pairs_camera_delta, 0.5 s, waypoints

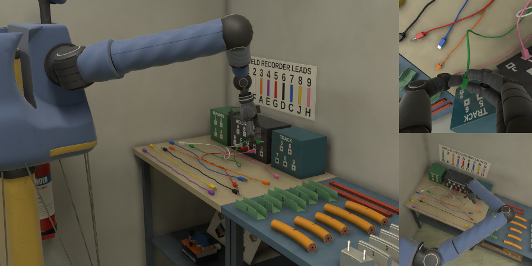R 236 37 2114, 22 95 23, 20 -27 94, 6, tips 0 -16 159, 15 11 159, -15 13 161. Base. Camera 739, -2 -97 -26

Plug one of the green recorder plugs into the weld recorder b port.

position x=-81 y=-32 z=+178 rotation rx=+1.3 ry=-34.3 rz=-9.0 grip=-6 thumb thumb_x=+0 thumb_y=+16 thumb_z=-10 index index_x=+0 index_y=-11 index_z=-6 middle middle_x=+0 middle_y=-16 middle_z=-9 | base forward=+0 left=+0 turn_left=+0.0
